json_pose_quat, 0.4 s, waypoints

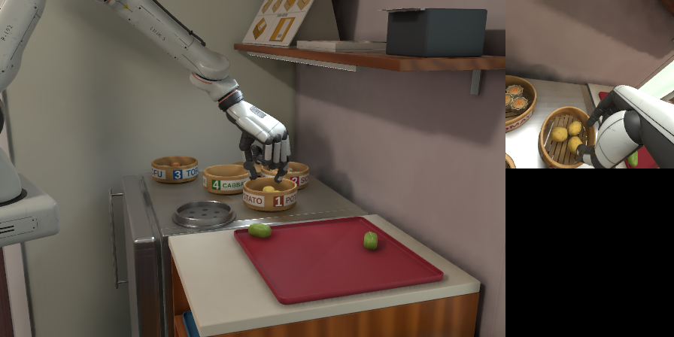R 668 -204 92, 7 8 -99, 55 -84 -3, 25, tips 21 34 176, 21 99 178, 9 62 105, -14 57 94, -31 55 84. Base. Camera -117 -1175 440, 59 77 -26, 79 -61 0
{"arm": {"position": [0.668, -0.204, 0.092], "rotation": [0.027, -0.957, -0.285, -0.047], "gripper": 0.025, "thumb": [0.021, 0.034, 0.176], "index": [0.021, 0.099, 0.178], "middle": [0.009, 0.062, 0.105], "ring": [-0.014, 0.057, 0.094], "little": [-0.031, 0.055, 0.084]}, "base": [0.000, 0.000, 0.000]}

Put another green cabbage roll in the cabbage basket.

{"arm": {"position": [0.675, -0.353, 0.091], "rotation": [0.039, -0.945, -0.312, -0.095], "little": [-0.030, 0.055, 0.084]}}
